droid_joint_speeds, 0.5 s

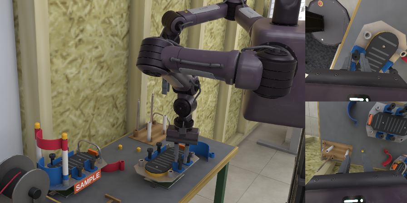R joints 119 56 -122 109 -77 13 140, 466 -270 279, 0 0 -100, 0 100 0, 31. L joints 92 -2 -120 102 -61 -4 -73, 335 -33 106, -1 0 -100, 100 8 -1, 22. Torso joints 775. Base. Camera 115 1161 760, 26 -90 -34, -96 -29 5

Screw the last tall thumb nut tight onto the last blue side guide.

[0.00, 0.00, 0.00, 0.00, 0.00, 0.00, 0.00, 0.71, 0.05, -0.03, -0.05, 0.01, 0.06, 0.06, -0.43, 0.71, 0.000, 0.000, 0.000, 0.000]
